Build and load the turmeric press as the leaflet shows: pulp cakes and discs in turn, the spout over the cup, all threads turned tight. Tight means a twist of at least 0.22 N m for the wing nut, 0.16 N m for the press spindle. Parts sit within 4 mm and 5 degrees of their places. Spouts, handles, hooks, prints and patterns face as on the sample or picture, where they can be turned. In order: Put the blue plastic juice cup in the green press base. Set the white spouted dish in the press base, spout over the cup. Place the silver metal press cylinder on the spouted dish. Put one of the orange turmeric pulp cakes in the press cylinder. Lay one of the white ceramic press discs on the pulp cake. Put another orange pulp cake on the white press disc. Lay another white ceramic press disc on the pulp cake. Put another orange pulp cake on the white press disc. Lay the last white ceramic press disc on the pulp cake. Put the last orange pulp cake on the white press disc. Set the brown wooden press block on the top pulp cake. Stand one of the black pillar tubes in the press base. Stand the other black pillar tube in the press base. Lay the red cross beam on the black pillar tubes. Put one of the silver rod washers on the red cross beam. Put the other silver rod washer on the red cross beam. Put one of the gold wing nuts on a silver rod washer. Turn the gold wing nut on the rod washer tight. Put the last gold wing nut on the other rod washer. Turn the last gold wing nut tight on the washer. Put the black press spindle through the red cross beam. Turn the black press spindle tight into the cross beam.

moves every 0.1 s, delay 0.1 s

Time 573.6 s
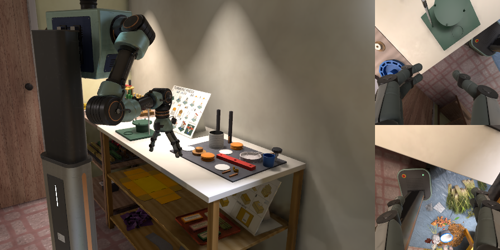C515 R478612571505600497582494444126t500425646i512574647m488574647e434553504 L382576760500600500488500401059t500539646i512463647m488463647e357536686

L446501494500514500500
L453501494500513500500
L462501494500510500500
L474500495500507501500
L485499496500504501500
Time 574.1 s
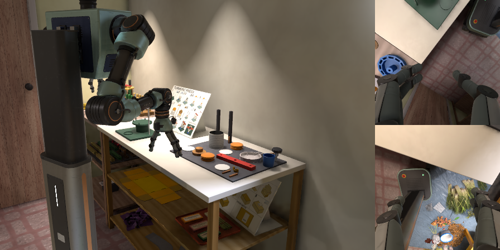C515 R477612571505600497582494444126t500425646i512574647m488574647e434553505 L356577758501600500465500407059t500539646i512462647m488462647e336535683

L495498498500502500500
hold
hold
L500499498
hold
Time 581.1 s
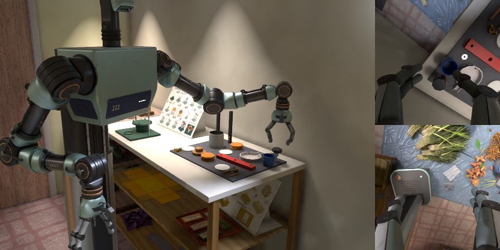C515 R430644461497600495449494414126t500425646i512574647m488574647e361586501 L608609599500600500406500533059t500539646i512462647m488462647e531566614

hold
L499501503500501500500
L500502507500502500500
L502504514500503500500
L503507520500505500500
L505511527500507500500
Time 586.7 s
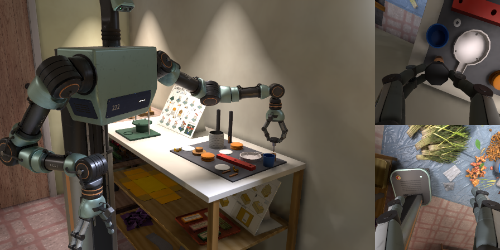C515 R430645461497600495449494414126t500425646i512574647m488574647e361586500 L609615624503600494418506557041t500529645i512471646m488471646e527560626

hold
hold
L498501501
L498503501
L498504500
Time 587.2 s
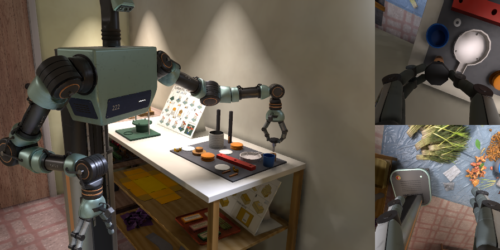C515 R430645461497600495449494414126t500425646i512574647m488574647e361586500 L609616624503600494418506557041t500529645i512471646m488471646e527560626

L499504500
hold
hold
L498498500
hold
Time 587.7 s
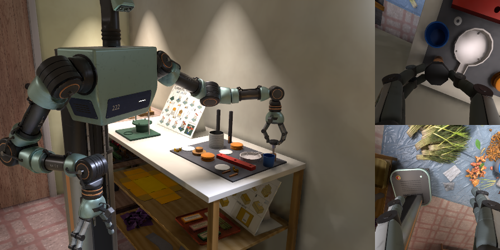C515 R430645461497600495449494414126t500425646i512574647m488574647e361586500 L609618624503600494418506557041t500529645i512471646m488471646e527560626

L498499500
L498499499
L498499498
L499498498
L500499499
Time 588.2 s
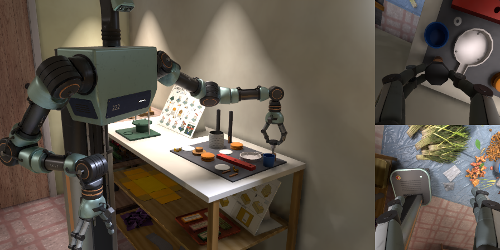C515 R430645461497600495449494414126t500425646i512574647m488574647e361586500 L608618624503600494418506557041t500529645i512471646m488471646e527560626

L501499500
L500499501
L498498501
L497499501
L498500500
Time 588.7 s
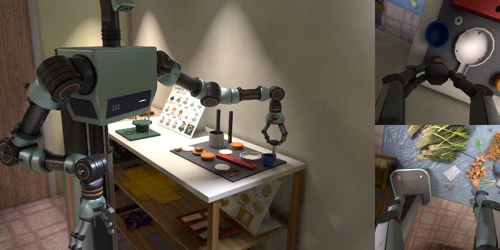C515 R430645461497600495449494414126t500425646i512574647m488574647e361586500 L609618624503600494418506557041t500529645i512471646m488471646e527560626

L498500499
hold
hold
hold
L499502500
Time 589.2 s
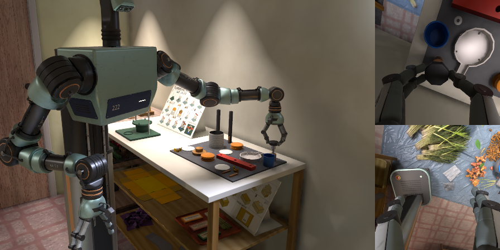C515 R430645461497600495449494414126t500425646i512574647m488574647e361586500 L608619624503600494418506557041t500529645i512471646m488471646e527561626

L499506499
L499510499
L499511500
L498510500
L498507500
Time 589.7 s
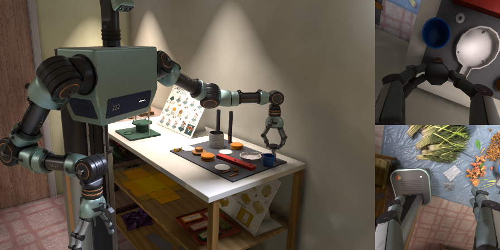C515 R430645461497600495449494414126t500425646i512574647m488574647e361586500 L609624624503600494418506557041t500529645i512471646m488471646e528562624

L499503500
hold
L499498499
hold
Lt500488497i500510498m500510498
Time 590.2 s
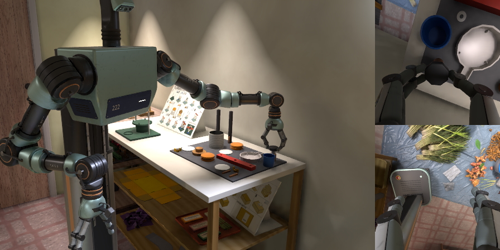C515 R430645461497600495449494414126t500425646i512574647m488574647e361586500 L609626624503600494418506557041t500529645i512471646m488471646e528563623

Lt500496499i500503499m500503499
Lt500501500i500499500m500499500
Lt500502500i500498500m500498500
Lt500503500i500497500m500497500
Lt500504500i500496500m500496500
Lt500507500i500494500m500494500
Lt500505500
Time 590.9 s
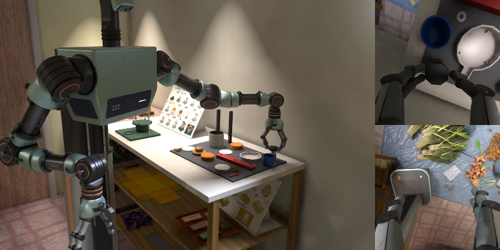C515 R430645461497600495449494414126t500425646i512574647m488574647e361586500 L609625624503600494418506557050t500534645i512467646m488467646e528563623

hold
hold
Lt500501500
L498494500
L498488500
L499479500
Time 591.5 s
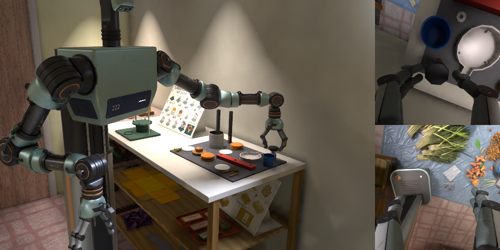C515 R430645461497600495449494414126t500425646i512574647m488574647e361586501 L609624624503600494418506557058t500538645i512463646m488463646e527562624

L499474499
L499477499
L498484500
hold
L499496500
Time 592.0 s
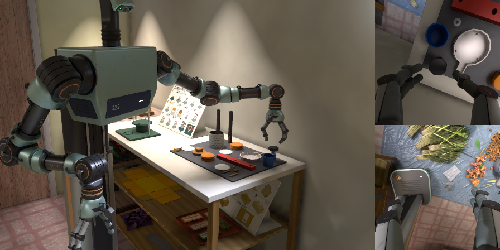C515 R430645461497600495449494414126t500425646i512574647m488574647e361586500 L609614624503600494418506557058t500538645i512463646m488463646e527559627

hold
hold
L497500497500502500500t500504500i500496500m500495500
L496501494501505500500t500507500i500493500m500493500
L494503490501509500500
